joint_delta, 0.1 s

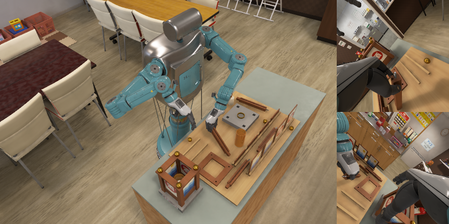R joints 61 84 -22 130 82 -90 42, 401 -360 1155, 0 0 -100, 100 0 0, 96, tips 15 -12 123, 21 106 124, 4 106 125. L joints 85 -6 -85 70 83 -55 -21, 450 -189 967, 11 0 -99, 5 100 0, 9, tips 15 -30 124, 15 -64 125, 7 -45 63. Torso joints 321. Base. Camera 973 -955 2101, -52 45 -73, 73 68 -10

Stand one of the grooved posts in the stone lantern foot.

R500500500500500500500500 L547498505496536486500491t501488497i502512497m500500500
